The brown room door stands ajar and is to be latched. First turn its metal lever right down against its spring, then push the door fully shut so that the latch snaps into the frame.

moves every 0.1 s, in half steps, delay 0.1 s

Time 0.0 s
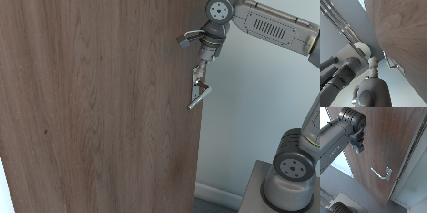C541 R530714529477596488431492572040e620691503

hold
B500505500
B500517500
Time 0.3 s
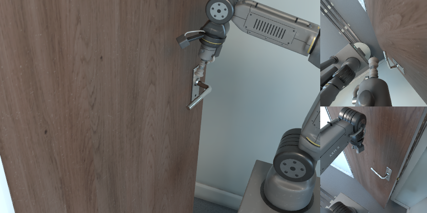C541 R530714529477596488431492572040e619691503

B500532500
B500545501
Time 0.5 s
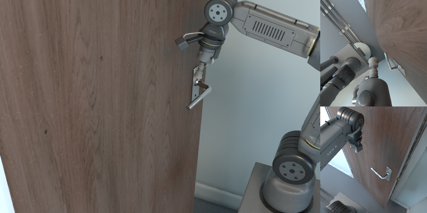C541 R528714523477596488431492572040e617691497

B501553501
B501555500
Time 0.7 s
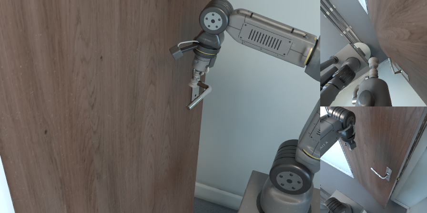C541 R523714512477596488431492572040e612691486

B500550500
B500540501
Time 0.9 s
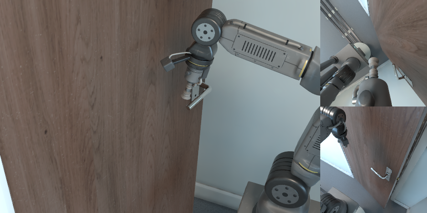C541 R519714501477597488431492572040e608691475

B500526501
B500510500
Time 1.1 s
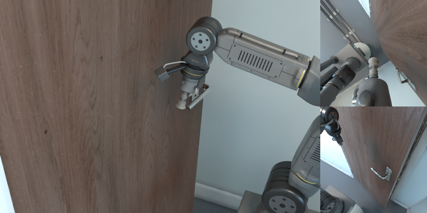C541 R516714494477597488431492572040e606691469

hold
hold
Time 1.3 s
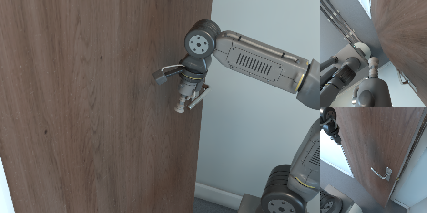C541 R516714495477597488431492572040e605691469

hold
hold
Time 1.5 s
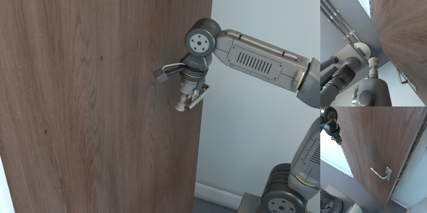C541 R516714495477597488431492572040e606691469

hold
hold
Re509500521
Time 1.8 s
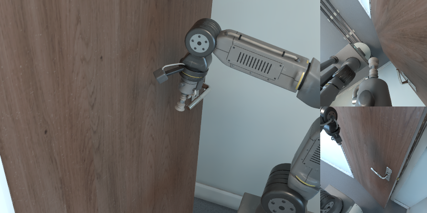C541 R516714495477597488431492572040e606691469

Re513500534
Re512502536
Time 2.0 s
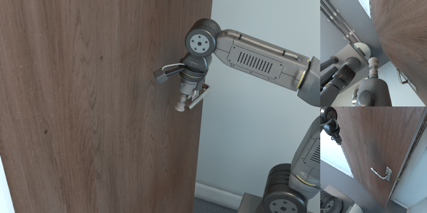C541 R516714495477597488431492572040e607691473

Re510502535
Re508502533
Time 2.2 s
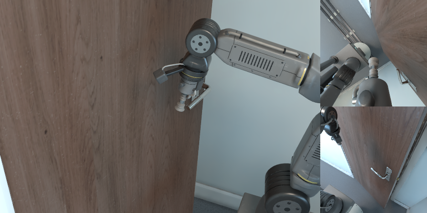C541 R516714495477597488431492572040e608691477

Re508502533
Re509504536
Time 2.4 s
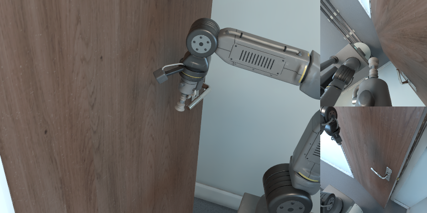C541 R516714495477597488431492572040e609691481

Re507504538
Re506506539
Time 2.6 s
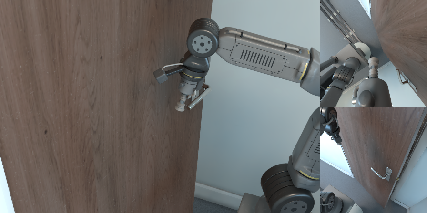C541 R516714495477597488431492572040e610692485

Re504508542
Re502508544
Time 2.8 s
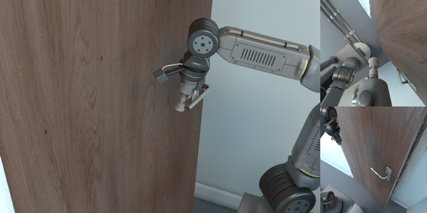C541 R516714495477597488431492572040e610693489

Re501508545
Re501510548
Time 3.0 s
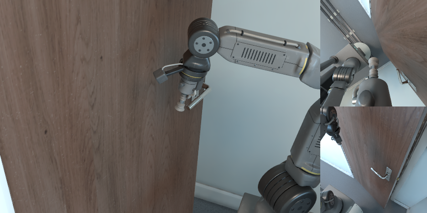C541 R516714495477597488431492572040e610693494

Re497514550
Re496516551
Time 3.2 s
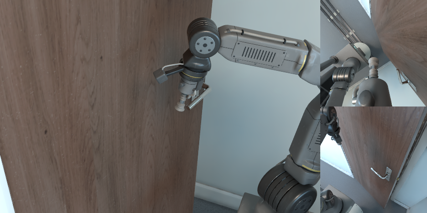C541 R516715495477597488431492572040e610695500

Re493516554
R502504507502506504500e503514539
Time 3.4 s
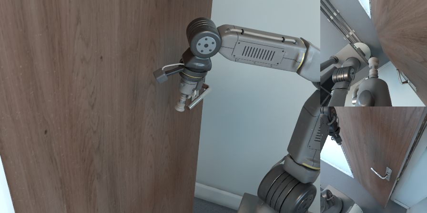C541 R516714495477597488431492572040e609697506

R507510516505514507500
R512516523508520512500
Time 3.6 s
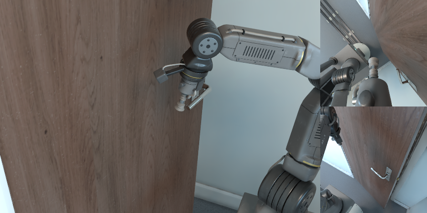C541 R516715496475596490433490574040e610697508

R513522532510526516500
R514526536509530518500e548520499
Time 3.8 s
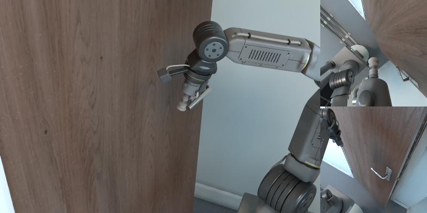C541 R518718500468595497443483580040e617700507

R514526536509530518500e548520499
R514524536509530518500e549520492
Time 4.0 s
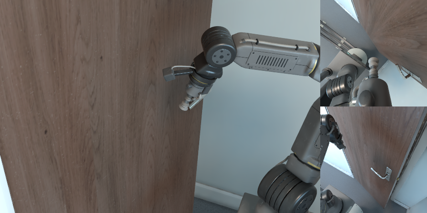C541 R520721504461592505454476586040e622702507

R514524536509528521500
R514526536508528522500
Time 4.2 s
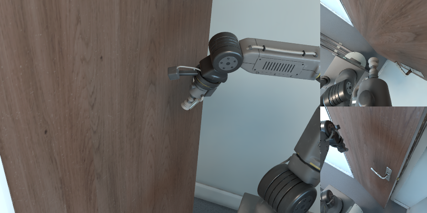C541 R521724508455589512466470589040e627704506

R514526536505528522500
R514526536505528522500
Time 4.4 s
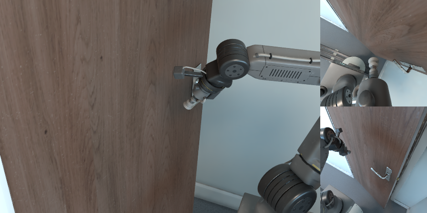C541 R523727512450584519478466592040e633706503

R514526536506526524500
R511518525504518517500e528510466
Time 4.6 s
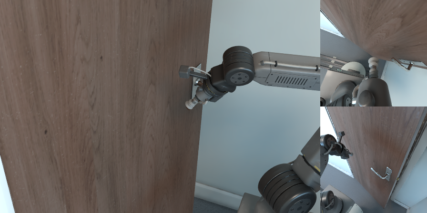C541 R525730516445579526491463592040e637709500

hold
hold
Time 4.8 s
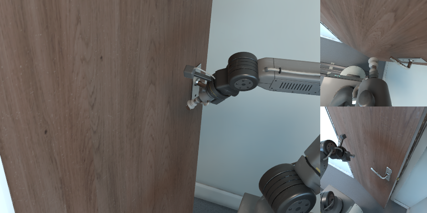C541 R525731517443577529495462592040e639709497

R500500500500500500500
hold
hold
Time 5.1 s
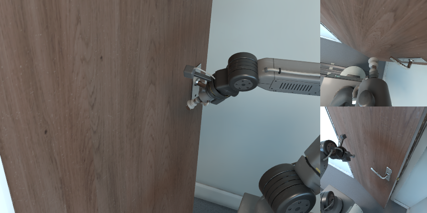C541 R525731517443577529495462592040e639709497

R499510520499502502500
R498524540498504506500
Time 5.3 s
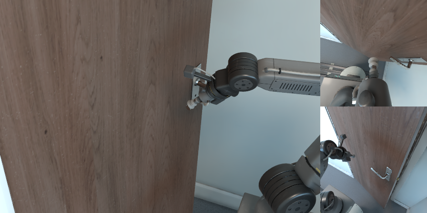C541 R525731517443577529495462592040e639709497

R495538561495506509500
R495546577494506510500e500504513
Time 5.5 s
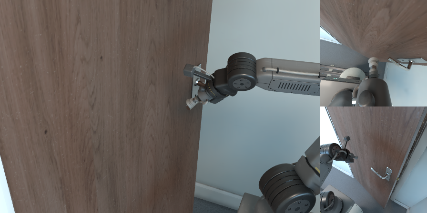C541 R525735525441575529499464593040e639709497

R493554583494508513500e499504517
R492556580494510513500e492496506
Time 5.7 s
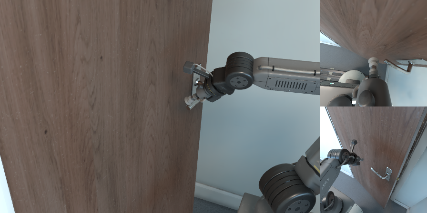C541 R524741534438573528503467594040e639710499

R492556574493510515500e485490503
R492556569493510515500e479484500
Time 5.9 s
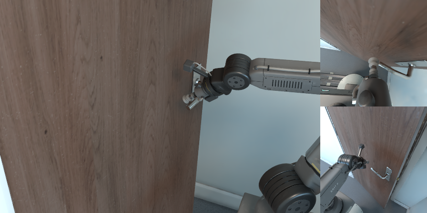C541 R523748543435571528509470595040e637709500

R492556556493510518500e471476494
R489554543493512518500e465474492
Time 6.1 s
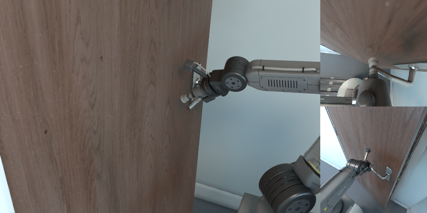C541 R522754549432567529514473595040e634706500

R493548530495508512500e465476494
R494546516499504504500e469480500
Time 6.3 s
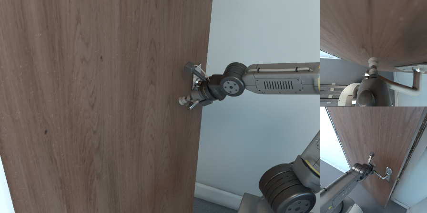C541 R521758552430565530518476595040e632705499

R499548507e473484501
R503554503e476488503
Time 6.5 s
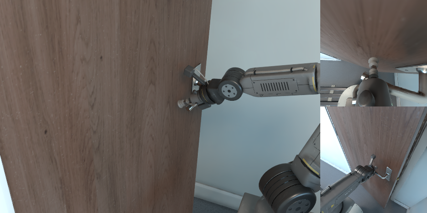C541 R521764553430564531519476595040e627702499

R509556505499500502500e483494511
R515556507e490502518
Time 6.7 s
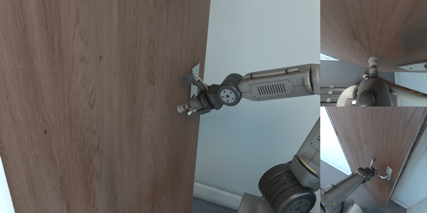C541 R522770554430564531520476595040e625701500

R518552513
R516546519
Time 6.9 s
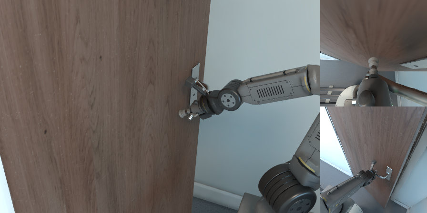C541 R523775555430565531520476595040e624701502

R499528526
R482518534
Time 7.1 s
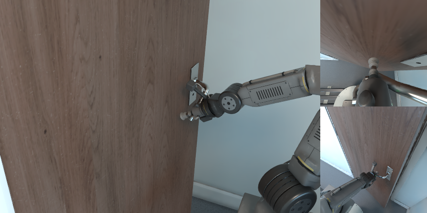C541 R523776556430565532520475595040e622700504

R459516549499498504500
R444514560499496507500
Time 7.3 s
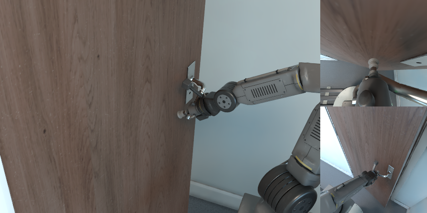C541 R518777560431565532520474595040e616700507

R438512560498496509500
R438512560
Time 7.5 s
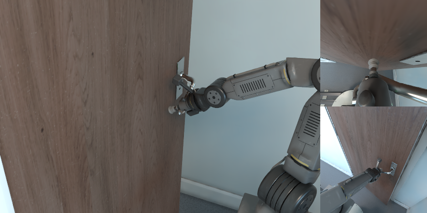C541 R510777566430563532520474595040e610700514

R437512556498496509500
R438512555
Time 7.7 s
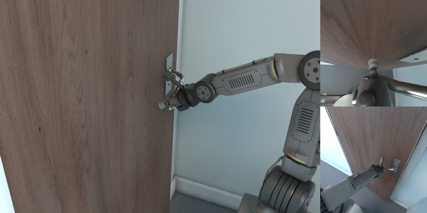C541 R502777571429562532520474595040e603702519

R447512547
R456512539499498507500
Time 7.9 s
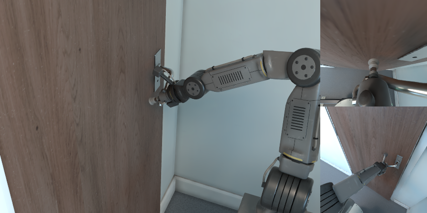C541 R495777575428562532520474595040e598703523

R467512533
R477512527
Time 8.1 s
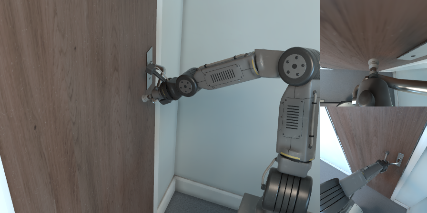C541 R491776578427561532520474594040e594704525

R483512523496496505500
R489512519
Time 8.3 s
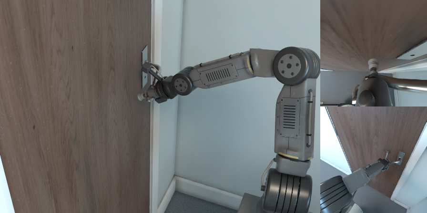C541 R489777579427560532520474595040e592705527

R492512519
hold
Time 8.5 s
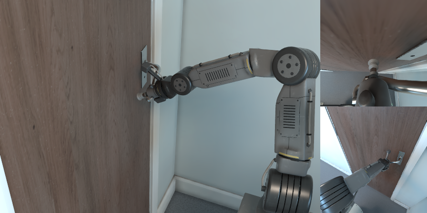C541 R489777579427560533521474594040e592705527

hold
hold
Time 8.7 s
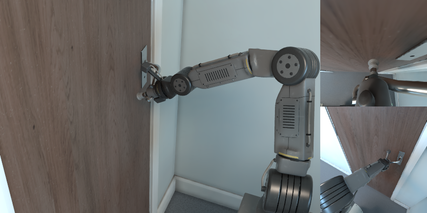C541 R489777579427559533521474594040e592705527

R490496505
R485476496
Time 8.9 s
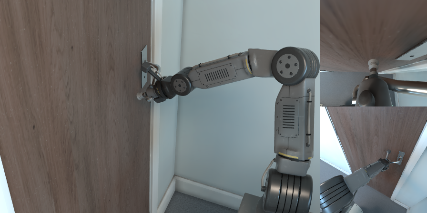C541 R488776579427559533521474594040e591705526

R481456492e516506506
R482448493
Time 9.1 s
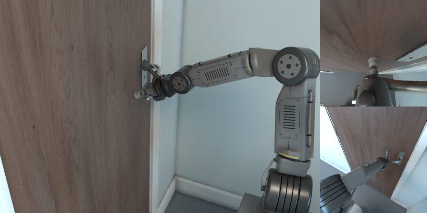C541 R487771577426559533521474594040e592703524

R484444500
R490440502
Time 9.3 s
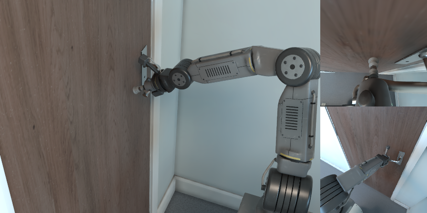C541 R486764577426559533521474594040e594702522

R503438500
R519438493
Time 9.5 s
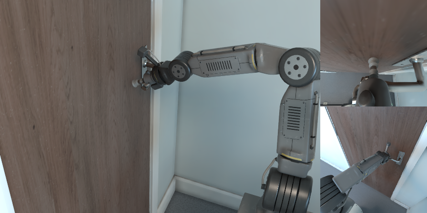C541 R486758577426560531520475595040e596702521

R536438486500496500500
R545444481
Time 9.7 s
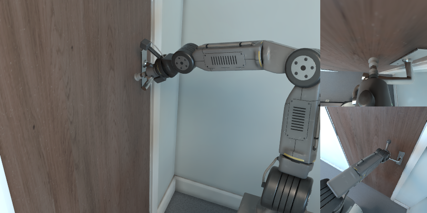C541 R490751575426559531519475595040e601701518

R556450477
R564456473e568500466
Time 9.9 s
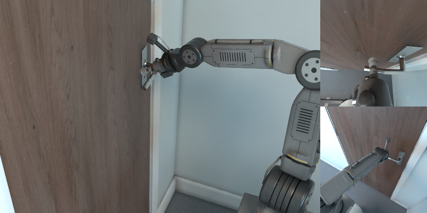C541 R496745573426559531519475595040e607699514

R569460472
R571464471
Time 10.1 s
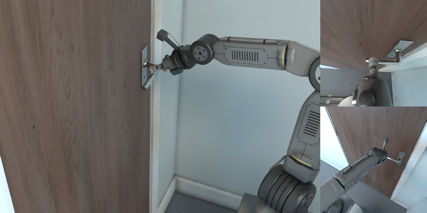C541 R504740570426559530519475595040e615700509

R560474475
R545482481
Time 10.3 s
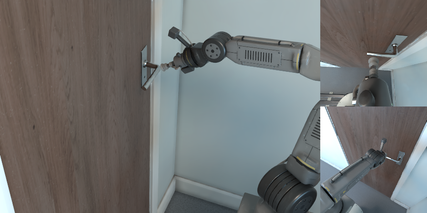C541 R511737567425559530519475595040e621701505

R523492491
R508498496
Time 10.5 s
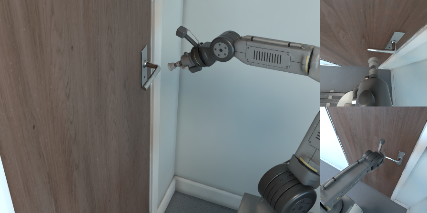C541 R514736565425559530519475595040e624701503

hold
hold
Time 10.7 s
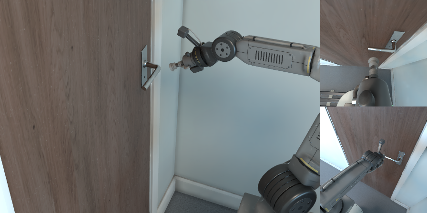C541 R514736565425560530518475595040e624702503

hold
hold
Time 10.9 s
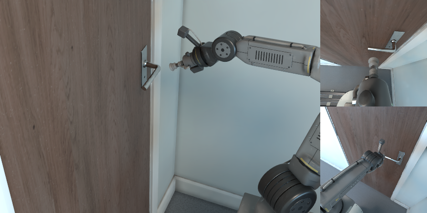C541 R514736565425560530518475595040e624702503

hold
hold
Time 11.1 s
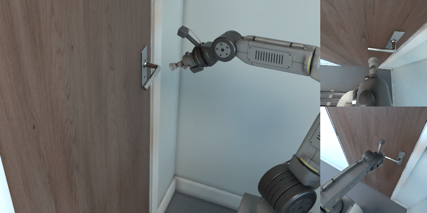C541 R514736565425560530518475595040e624702503

hold
hold
